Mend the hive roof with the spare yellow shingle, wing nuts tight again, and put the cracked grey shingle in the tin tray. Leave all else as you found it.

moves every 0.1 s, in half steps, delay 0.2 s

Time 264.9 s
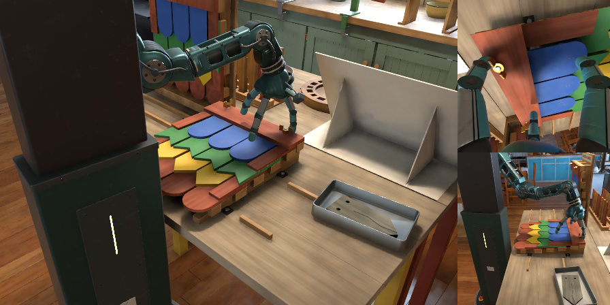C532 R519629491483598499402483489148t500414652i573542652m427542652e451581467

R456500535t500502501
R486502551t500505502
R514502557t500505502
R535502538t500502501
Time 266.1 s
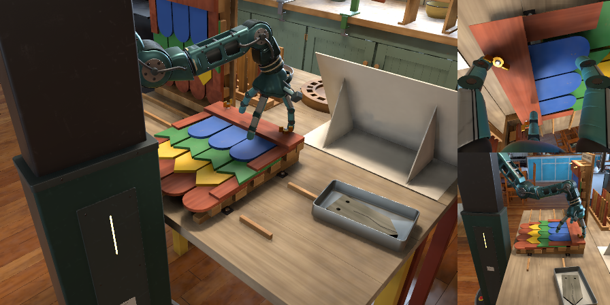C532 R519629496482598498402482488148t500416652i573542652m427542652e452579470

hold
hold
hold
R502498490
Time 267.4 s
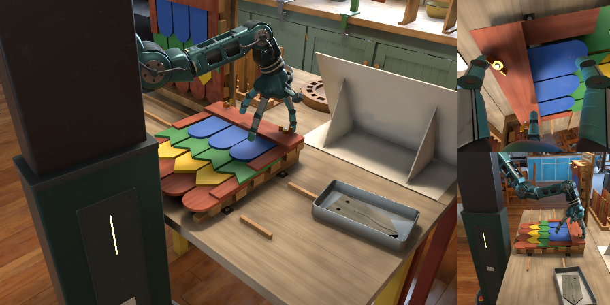C532 R520629495482598499402482488148t500414652i573542652m427542652e452579469

R498500505
R496498518
R497488516
R498476508
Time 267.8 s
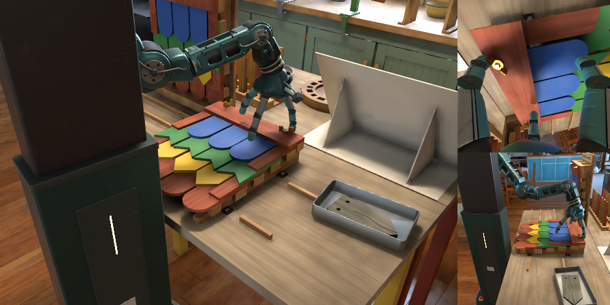C532 R519629496483598498402482489148t500415652i573542652m427542652e452579470

R499468502
R494464504
R468476527
R438490553
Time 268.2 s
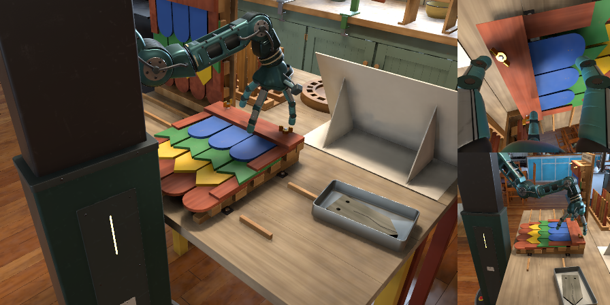C532 R519623497483598498402483490148t500415652i573542652m427542652e453578471

R422500565
R421500567
R423500568
R423500568
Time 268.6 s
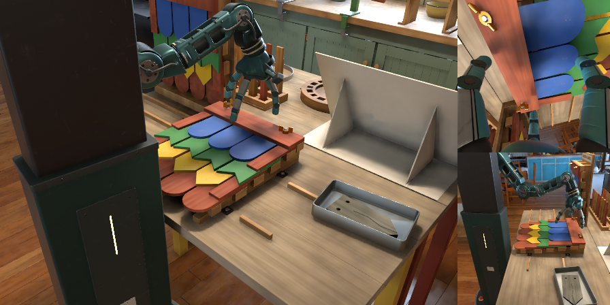C532 R504621510483599498402483490148t500415652i573542652m427542652e444583476

R424500566
R424500566
R424500566
R424500564
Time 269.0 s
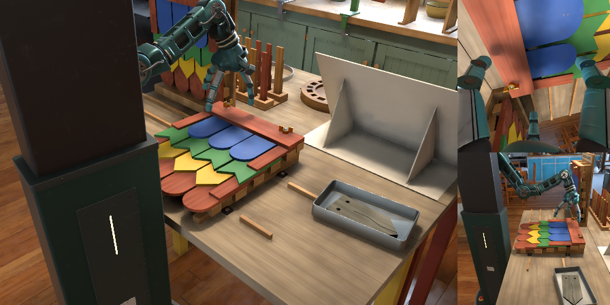C532 R488621524483599498402483490148t500415652i573542652m427542652e435585481

R438500553
R456498539
R478500519
R493500506
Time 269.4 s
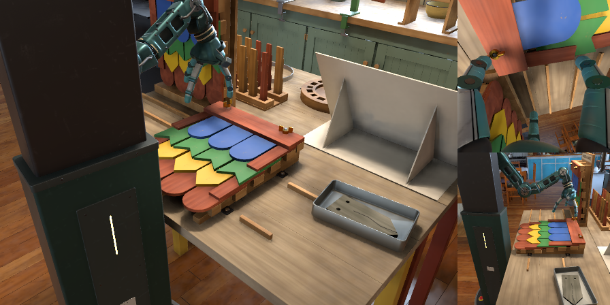C532 R475621536483599498402483490148t500415652i573542652m427542652e430585486

hold
hold
hold
hold
hold
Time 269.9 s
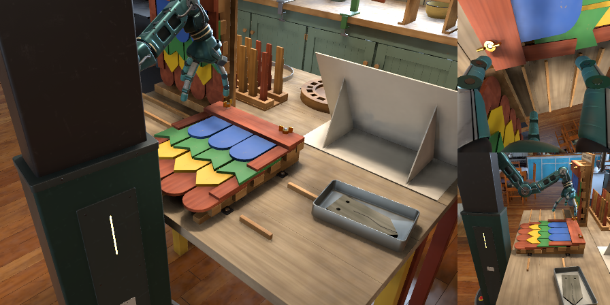C532 R474621536483598498402482490148t500415652i573542652m427542652e429585486

R500516500
R497532501500498500500
R497536501
R503530499
R525518498
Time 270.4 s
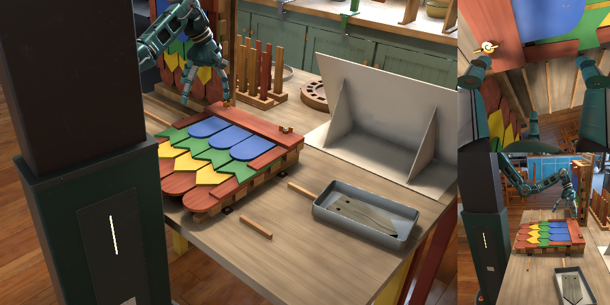C532 R474625536482598498402482489148t500415652i573542652m427542652e429586485

R545506494
R538498474
R518500451t500498500
R484500449
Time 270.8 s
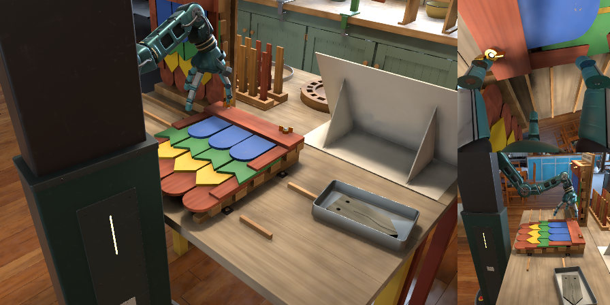C532 R479629536482598498402482488148t500417653i573542652m427542652e431585485

R455498464
R445500499
R456500535
R488500554t500505501
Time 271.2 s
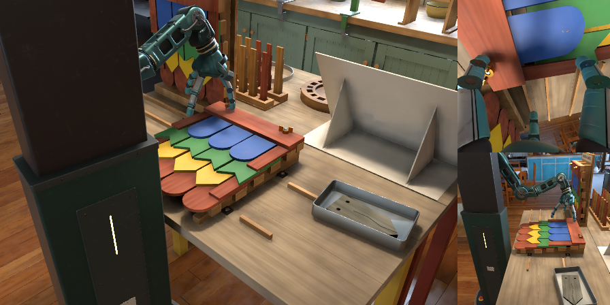C532 R475628528483599499402483488148t500412651i573542652m427542652e426589479

R523500561
R548500531t500501500
R557500495
R536498459t500496499
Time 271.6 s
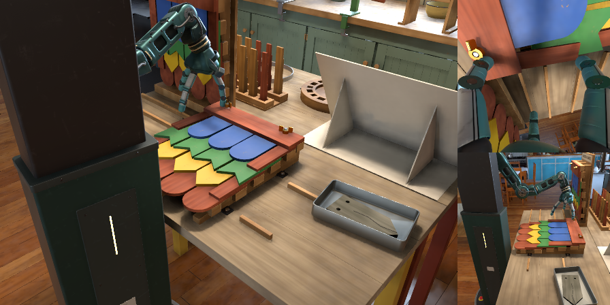C532 R474629537482598498402482490148t500420653i573542652m427542652e430585485

R507498442t500495498
R471498452
R448500479
R450500517t500501501
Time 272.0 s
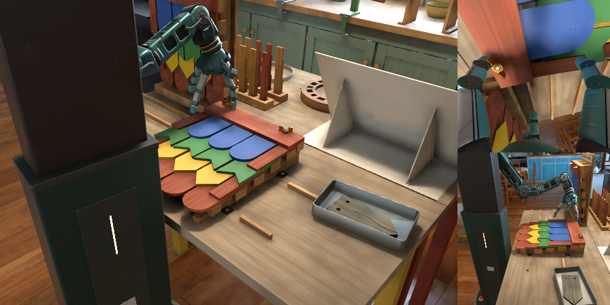C532 R480629529482598499402482488148t500414652i573542652m427542652e429588480

R468500545t500504502
R502500558
R533500557t500504502
R554502521
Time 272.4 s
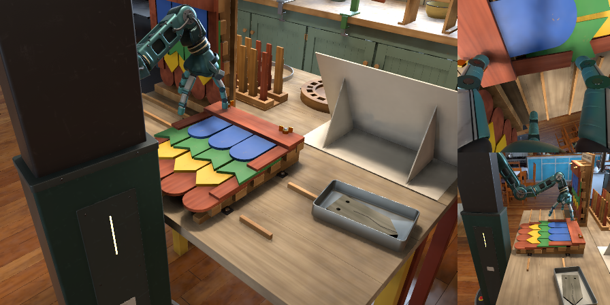C532 R471628532483598498402483491148t500415652i573542652m427542652e427588483

R555500481t500497499
R525498450t500495498
R493498439t500494497
R461500460t500495498
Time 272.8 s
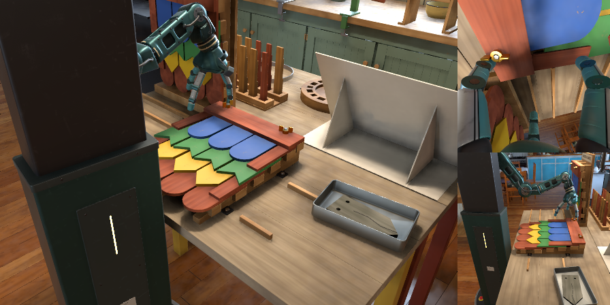C532 R480629534483598498402482489148t500420654i573542652m427542652e431586483

R446500493
R455500530t500502501
R480502553t500505502
R517500558t500505502
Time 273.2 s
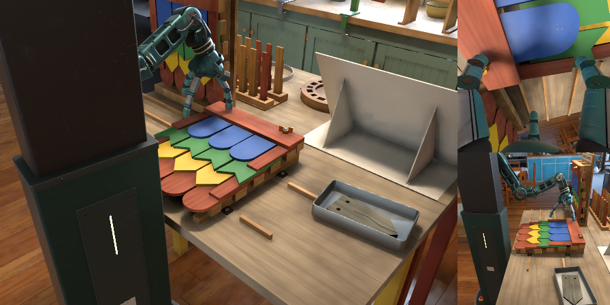C532 R473628528483599498402483489148t500410650i573542652m427542652e426589480

R546502548t500502501
R557500506
R545500468t500496499
R514498445t500495498
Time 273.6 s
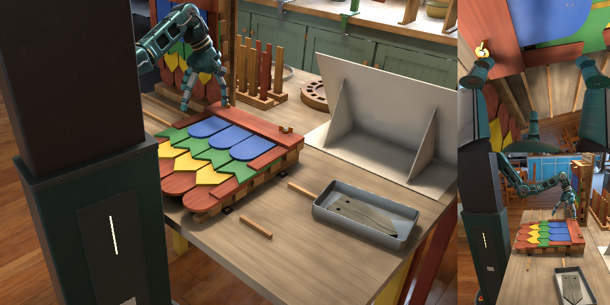C532 R477629537482598498402482490148t500420654i573542652m427542652e431585486

R480498443t500495498
R455500473t500497499
R448500507t500501500
R465500537t500503501
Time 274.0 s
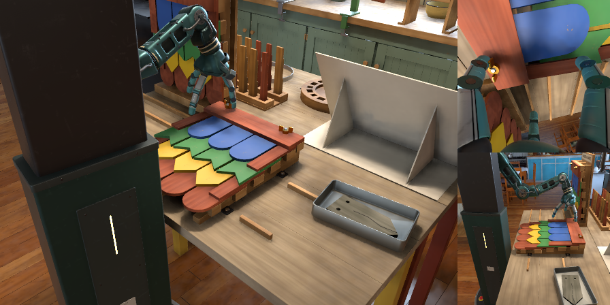C532 R477628528483598499402483488148t500412651i573542652m427542652e427589479

R491500553t500505502
R516500551t500505502
R534502536
R536500512
